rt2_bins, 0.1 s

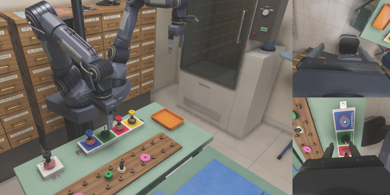R 417 -323 94, 0 0 -100, -97 26 0, 50. L 442 213 259, 0 0 -100, 0 -100 0, 110. Base. Camera 928 -832 624, -46 73 -50, 84 54 1

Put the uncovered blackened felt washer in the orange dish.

0 125 130 126 128 128 128 140 128 128 128 128 128 128 0 128 128 128
